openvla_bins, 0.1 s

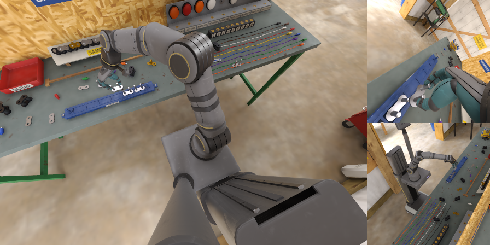R -332 -180 586, -1 22 98, -92 38 -9, 33, tips 13 16 105, 20 62 106, 5 62 105. Base. Camera 579, 0 -36 -93

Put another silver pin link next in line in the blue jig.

127 132 135 129 128 129 59 128 128 128 128 128 128 128 128 128 128 128 128
